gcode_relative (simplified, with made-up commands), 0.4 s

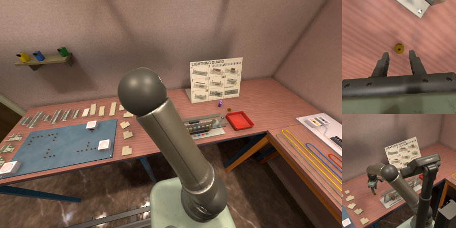R 515 125 62, -1 0 -100, -60 80 0, 40. Base. Head -12 49. Camera 9 135 632, 65 -13 -75, -20 -98 0

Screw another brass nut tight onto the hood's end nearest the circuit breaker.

G91 G1 X0.5 Y1.4 Z-3.2 A-0.1 B-0.2 C2.0 S40.4
